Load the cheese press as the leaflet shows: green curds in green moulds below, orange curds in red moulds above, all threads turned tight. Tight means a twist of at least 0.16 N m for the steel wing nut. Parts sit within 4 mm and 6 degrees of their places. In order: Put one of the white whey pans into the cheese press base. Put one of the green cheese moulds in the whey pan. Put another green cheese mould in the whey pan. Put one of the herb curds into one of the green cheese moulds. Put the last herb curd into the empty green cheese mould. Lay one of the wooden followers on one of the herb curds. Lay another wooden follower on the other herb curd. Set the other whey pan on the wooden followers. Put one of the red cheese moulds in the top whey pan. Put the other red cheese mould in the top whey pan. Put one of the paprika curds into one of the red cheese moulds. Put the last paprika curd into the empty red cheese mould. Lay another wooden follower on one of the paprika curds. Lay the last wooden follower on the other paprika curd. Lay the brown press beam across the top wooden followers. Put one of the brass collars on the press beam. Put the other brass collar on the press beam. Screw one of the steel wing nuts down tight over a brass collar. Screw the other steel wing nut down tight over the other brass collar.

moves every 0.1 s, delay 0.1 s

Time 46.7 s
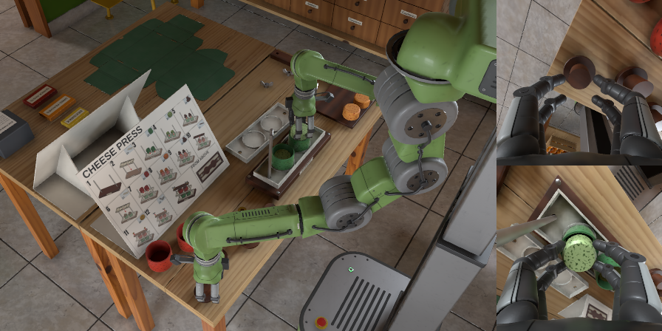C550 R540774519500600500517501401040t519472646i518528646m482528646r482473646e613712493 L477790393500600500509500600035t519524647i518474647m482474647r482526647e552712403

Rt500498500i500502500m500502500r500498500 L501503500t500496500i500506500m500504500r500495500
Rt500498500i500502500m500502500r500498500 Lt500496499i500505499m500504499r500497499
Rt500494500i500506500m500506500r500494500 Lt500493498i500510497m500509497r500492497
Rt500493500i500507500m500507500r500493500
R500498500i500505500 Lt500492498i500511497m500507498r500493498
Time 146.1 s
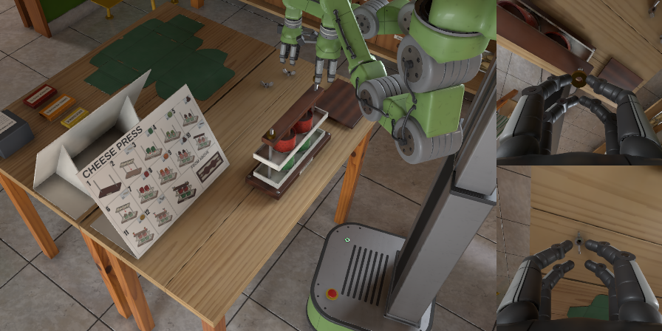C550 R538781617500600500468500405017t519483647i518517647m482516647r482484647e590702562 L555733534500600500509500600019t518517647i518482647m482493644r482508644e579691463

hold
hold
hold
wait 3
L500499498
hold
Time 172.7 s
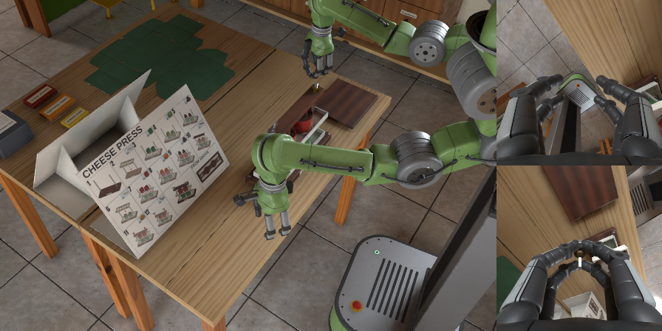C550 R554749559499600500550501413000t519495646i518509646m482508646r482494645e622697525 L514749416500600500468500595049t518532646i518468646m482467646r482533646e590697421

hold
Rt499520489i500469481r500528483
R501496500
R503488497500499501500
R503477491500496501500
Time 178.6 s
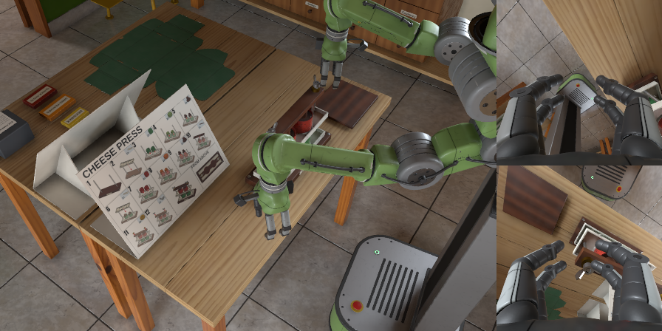C550 R558737537500600500491500400045t519470646i518531646m482527646r482470646e631689516 L514749416500600500468500595049t518532646i518468646m482467646r482533646e590697421

R459499516500496501500m500503501
R478498526499496501500m500500501
R500498530500496501500m500499500
R524499527501496501500i500497499
R541500518501496501500i500494499
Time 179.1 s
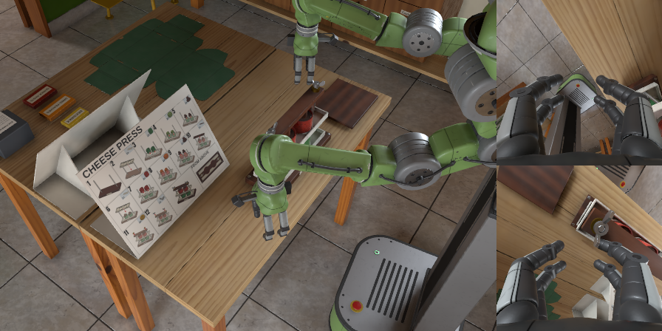C550 R542737546500600500499500400049t519470646i518535647m482531647r482470646e617687522 L513750416500600500468500595049t518532646i518468646m482467646r482533646e590697421

R547500503500496501500i500493499
R543501488500495500500m500499500
R526501476500495499500i500499500
R505501469500496499500i500501500m500501500
R479501471500496499500
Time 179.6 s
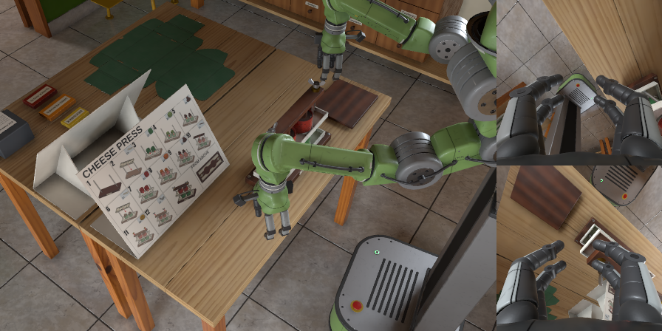C550 R560737544499600500506500400042t519470646i518528646m482527646r482470646e632689518 L514749416500600500468500595049t518532646i518468646m482467646r482533646e590697421

R461501479500496499500i500502500m500504500
R453500493499496500500m500504500
R456500508499496500500m500503500
R474499521500496501500m500501500
R495498530500496502500m500499500
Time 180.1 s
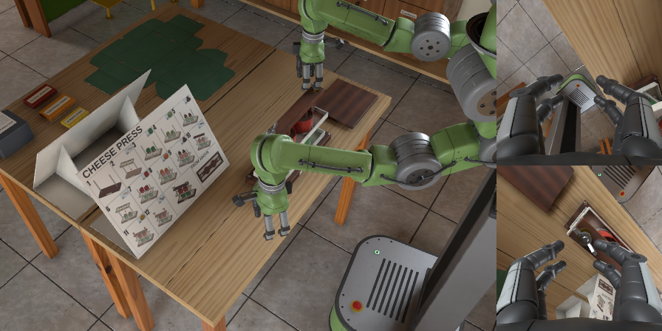C550 R540738538501600500514499401046t519470646i518532647m482531646r482470646e614686520 L513750416500600500468500595049t518532646i518468646m482467646r482533646e590697421

R519499530500496502500i500497500
R537499524501496501500i500495500
R546500510501495500500i500493499
R546501496500495500500 L502499500
R530500481500496500500i500499500
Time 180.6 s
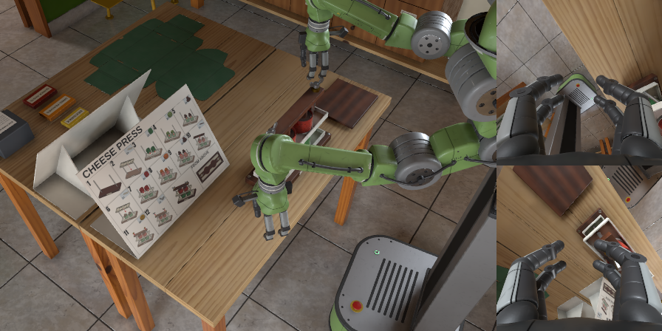C550 R554738548499600500522500402043t519470646i518529646m482530647r482470646e627690520 L513749416500600500468500595049t518532646i518468646m482467646r482533646e590697421

R510501471500496499500i500501500
R485502468500495499500
R466501472500495499500m500504501
R455500485500496499500i500501500m500504501
R456499499500496500500m500503500
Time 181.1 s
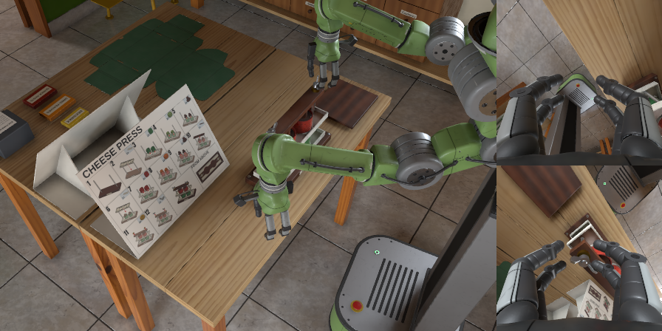C550 R552738536500600500529500404043t519470646i518529646m482529646r482470646e625689517 L514749416500600500468500595049t518532646i518468646m482467646r482533646e590697421

R470499515499496501500m500501500
R489499527500496502500i500499500m500499500
R513499533500496501500i500497500
R532500531500496501500i500495500
R544500519500496501500
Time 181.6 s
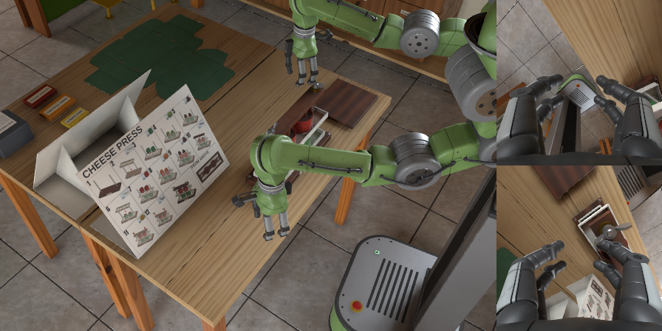C550 R540738544500600500536499407048t519470646i518534647m482530647r482470646e613687522 L513750416500600500468500595049t518532646i518468646m482467646r482533646e590697421

R546501504500496500500i500496500
R532500486501496500500i500499500
R515501474501495499500i500501500
R497502470500496499500m500504500
R486501474500497499500
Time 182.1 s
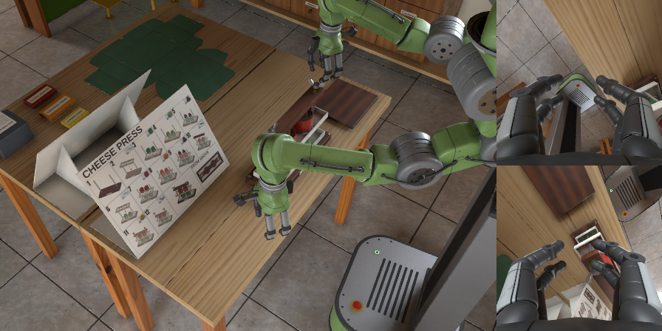C550 R557738542499600500543501410043t519470646i518529647m482527646r482470646e629690518 L514749416500600500468500595049t518532646i518468646m482467646r482533646e590697421

R484500482m500505500
R487499490500496500500t500502500i500498500m500501500r500502500
R494499495499485500500t500504499i500493499m500492499r500506499
R500499498499473500500t500510497i500485496m500482496r500514496
R503501499500464500500t500515495i500477492m500474492r500523493
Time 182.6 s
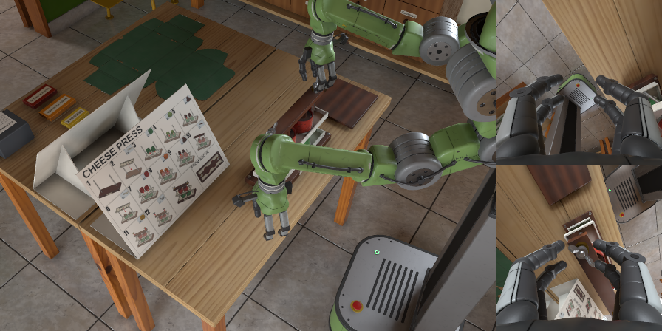C550 R550738535500600500558500418037t519473646i518526646m482529646r482473646e624690517 L513750416500600500468500595049t518532646i518468646m482467646r482533646e590697421

R503500499500460501500t500514496i500479492m500475492r500521493
R503499500500462501500t500512496i500483493m500476491r500518493
R502499500500467500500t500510496i500488495m500481492r500512495
R500499500500480500500t500513495i500487495m500481492r500513495
Rt500513496i500485494m500483493r500516493
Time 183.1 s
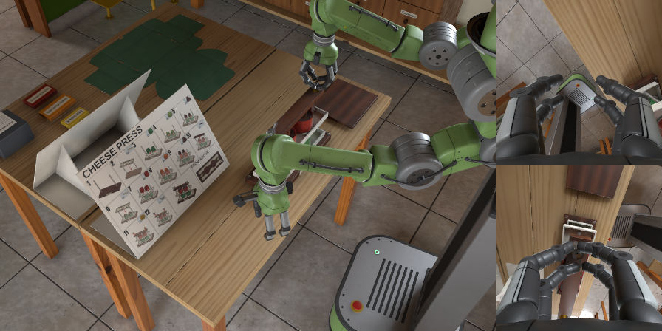C550 R551739534500600500594500466001t519488641i518505639m482509642r482493640e624693517 L514749416500600500468500595049t518532646i518468646m482467646r482533646e590697421

R501499500t500511497i500484493r500517493
Ri500483492r500517492
Ri500482491m500483492r500517491
hold
R501500500500502500500i500482490
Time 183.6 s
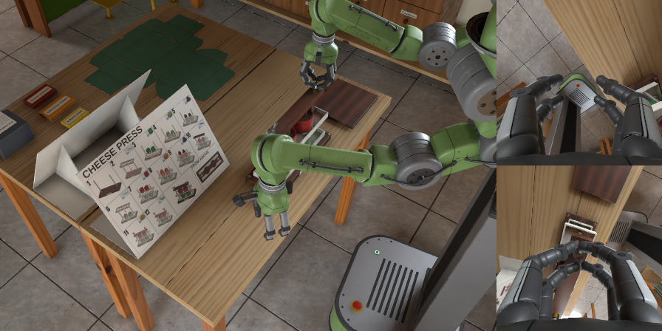C550 R551738534500600500596500472000t519490643i518505640m482509643r482494641e624694517 L513749416500600500468500595049t518532646i518468646m482467646r482533646e590697421

R501500500500513500500r500518490
R501500500500525500500
R501500501500530500500
R501500500500529501500
R502500500500526501500t500512494m500481491r500515491
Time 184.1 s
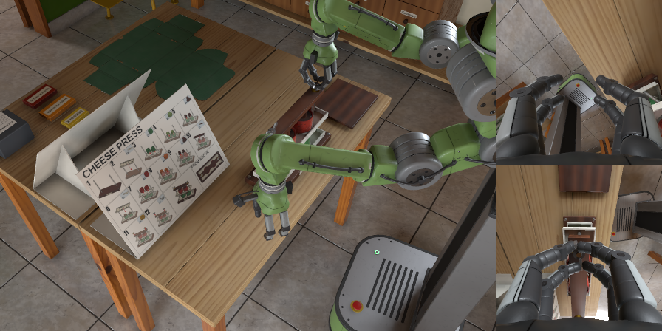C550 R551738534500600500581500441000t518489643i518504640m482511644r482496640e625692517 L513749416500600500468500595049t518532646i518468646m482467646r482533646e590697421

R501500500499523500500e500498500
R501500501499521500500e498501501
R501500501500518500500i500486492
R501500500500511500500
Ri500488493m500476489r500511493
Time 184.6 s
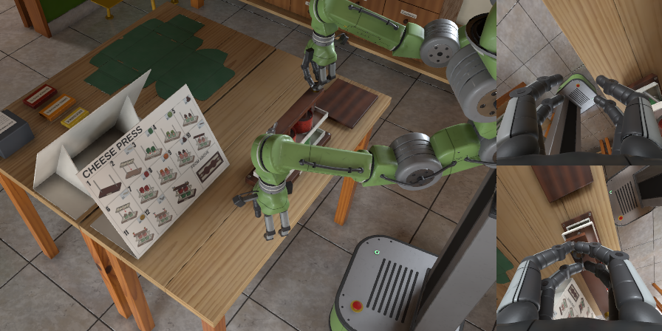C550 R551738534500600500554500416000t517485644i518501639m482514645r482498640e625691517 L513749416500600500468500595049t518532646i518468646m482467646r482533646e590698421

hold
hold
R501501500500500500500t501508497i500494497m500487495r500505497
R501500501500497500500t501500500i500499500m500499500r500501500
R501500501500495500500t500499500i500501500m500501500r500499500
R501500501500494500500t500498500i500501499m500502500r500499499
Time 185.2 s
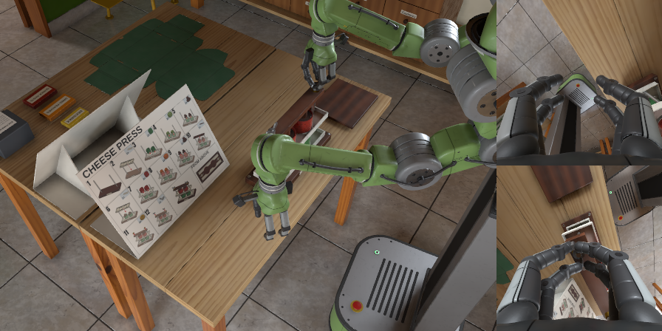C550 R551738534500600500557500418001t517485644i518502641m482514645r482497641e625691517 L513749416500600500468500595049t518532646i518468646m482467646r482533646e590698421

R501499501500494500500t500498500i500501499m500502500r500498499
R501499500500494501500t500497500i500502500m500503500r500498500
R502498500500494501500t500490501i500517504m500509501r500483504
R502497500500495500500t501489501i500525505m500511501r500480505
R501492500t501492502i500524505m500510501r500481505
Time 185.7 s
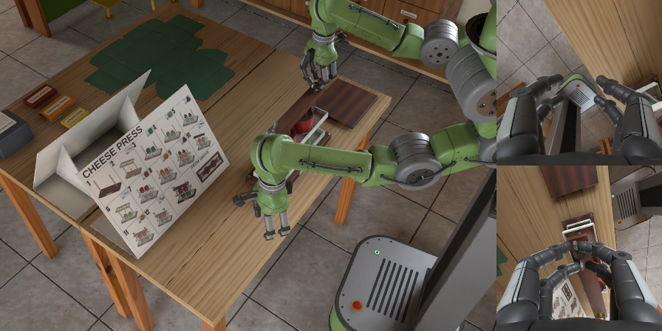C550 R551738534499600500566501425017t517478645i518511642m482520645r482488642e625691517 L513749416500600500468500595049t518532646i518468646m482467646r482533646e590698421

R501486500500499500500t501496501i500513503r500488503
R502480503e497493502
R503478510t500498500m500503500r500496501e496494504
R506481523i500501500e497494508
R510490535t500498500i500502500m500503500r500496500e499496511
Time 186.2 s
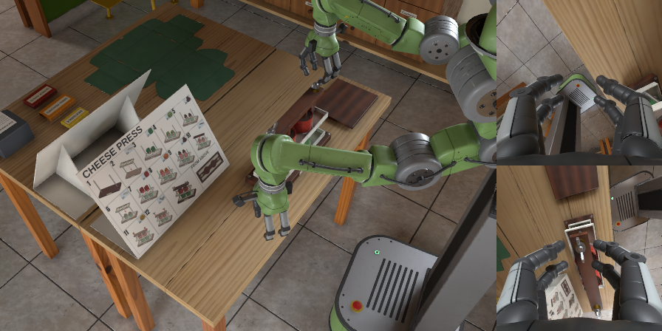C550 R551730536499600500567501426041t518471646i518529646m482528646r482473646e624689518 L513749416500600500468500595049t518532646i518468646m482467646r482533646e590698421

R516504544t500498500r500497500
R521517547t500497500i500503500m500503500r500496500
R525528546
R527533542i500502500
R526534534
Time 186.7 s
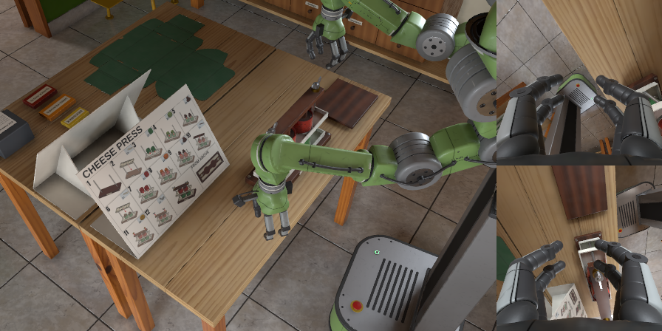C550 R561736560500600499567500426048t518468646i518532646m482532646r482468646e627695525 L513749416500600500468500595049t518532646i518468646m482467646r482533646e590698421

R522531527
R514524517
R507516508
R503508502e500509500 Le499499500
hold
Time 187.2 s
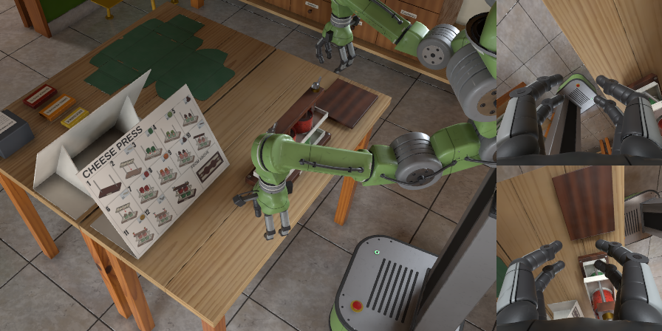C550 R569750571500600500567500426049t518467646i518532646m482533646r482467646e630702526 L513749416500600500468500595049t518532646i518468646m482467646r482533646e590697421

hold
hold
hold
hold
hold
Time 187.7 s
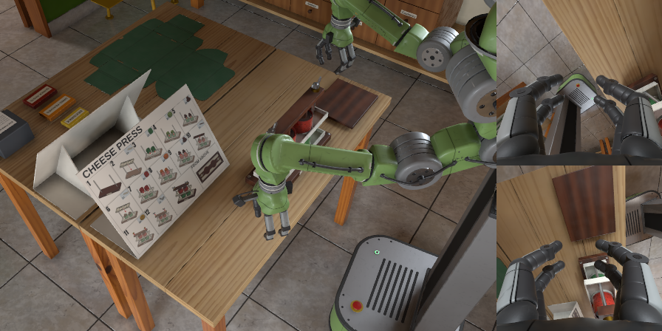C550 R569750571499600500567500426049t518467646i518532646m482533646r482467646e630703526 L513749416500600500468500595049t518532646i518468646m482467646r482533646e590697421

hold
hold
hold
hold
hold
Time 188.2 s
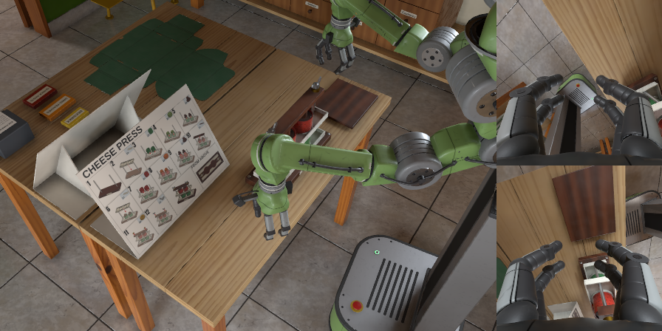C550 R569750571499600500567500426049t518467646i518532646m482533646r482467646e630703526 L513749416500600500468500595049t518532646i518468646m482467646r482533646e590697421

done
